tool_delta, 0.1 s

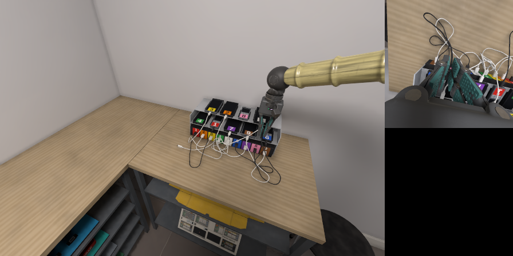R 315 460 578, -3 100 -8, -90 0 43, 9. Base. Head 1 38. Camera 649, 0 61 79, 100 0 0

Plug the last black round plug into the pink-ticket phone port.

R510561501499500499491 B500500500
